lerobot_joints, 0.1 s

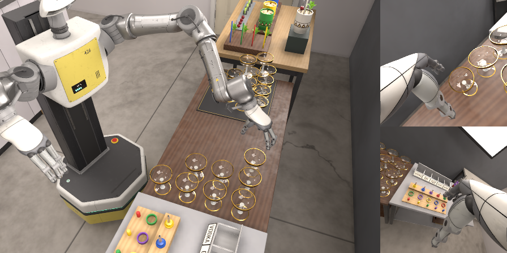R joints 74 108 -47 107 -79 76 -156, 496 -417 402, 0 0 -100, 100 0 0, 104, tips 9 -10 133, 25 112 135, 7 113 135, -11 113 131. L joints 102 41 -119 73 85 -36 64, 856 196 155, -1 0 -100, -100 -1 1, 101, tips 9 8 134, 26 -110 135, 7 -110 136, -11 -43 71. Torso joints 588. Base. Camera 1093 -597 1043, -40 57 -72, 82 57 0
{"right_j1.pos": 74.2, "right_j2.pos": 107.9, "right_j3.pos": -46.6, "right_j4.pos": 107.0, "right_j5.pos": -79.3, "right_j6.pos": 75.7, "right_j7.pos": -155.6, "right_grip.pos": 100, "right_thumb_x.pos": 8.8, "right_thumb_y.pos": -10.0, "right_thumb_z.pos": 133.1, "right_index_x.pos": 24.9, "right_index_y.pos": 112.2, "right_index_z.pos": 134.9, "right_middle_x.pos": 6.5, "right_middle_y.pos": 112.7, "right_middle_z.pos": 135.3, "right_ring_x.pos": -11.4, "right_ring_y.pos": 113.1, "right_ring_z.pos": 131.3, "left_j1.pos": 102.2, "left_j2.pos": 41.2, "left_j3.pos": -119.1, "left_j4.pos": 72.8, "left_j5.pos": 84.9, "left_j6.pos": -35.9, "left_j7.pos": 64.3, "left_grip.pos": 98, "left_thumb_x.pos": 9.1, "left_thumb_y.pos": 7.6, "left_thumb_z.pos": 133.6, "left_index_x.pos": 25.6, "left_index_y.pos": -109.9, "left_index_z.pos": 135.5, "left_middle_x.pos": 7.3, "left_middle_y.pos": -110.2, "left_middle_z.pos": 135.6, "left_ring_x.pos": -10.6, "left_ring_y.pos": -43.4, "left_ring_z.pos": 71.3, "t1.pos": 588.1, "forward.pos": 0.0, "left.pos": 0.0, "turn_left.pos": 0.0}

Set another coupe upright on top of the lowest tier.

{"right_j1.pos": 74.2, "right_j2.pos": 107.9, "right_j3.pos": -46.6, "right_j4.pos": 107.1, "right_j5.pos": -79.2, "right_j6.pos": 75.7, "right_j7.pos": -155.6, "right_grip.pos": 100, "right_thumb_x.pos": 8.8, "right_thumb_y.pos": -9.9, "right_thumb_z.pos": 133.1, "right_index_x.pos": 24.9, "right_index_y.pos": 112.2, "right_index_z.pos": 134.9, "right_middle_x.pos": 6.5, "right_middle_y.pos": 112.7, "right_middle_z.pos": 135.4, "right_ring_x.pos": -11.4, "right_ring_y.pos": 113.1, "right_ring_z.pos": 131.4, "left_j1.pos": 99.6, "left_j2.pos": 34.5, "left_j3.pos": -117.4, "left_j4.pos": 64.4, "left_j5.pos": 86.0, "left_j6.pos": -37.3, "left_j7.pos": 64.3, "left_grip.pos": 97, "left_thumb_x.pos": 9.6, "left_thumb_y.pos": 7.3, "left_thumb_z.pos": 133.6, "left_index_x.pos": 25.5, "left_index_y.pos": -109.6, "left_index_z.pos": 135.5, "left_middle_x.pos": 7.3, "left_middle_y.pos": -109.8, "left_middle_z.pos": 135.6, "left_ring_x.pos": -10.6, "left_ring_y.pos": -43.6, "left_ring_z.pos": 71.2, "t1.pos": 588.2, "forward.pos": 0.0, "left.pos": 0.0, "turn_left.pos": 0.0}
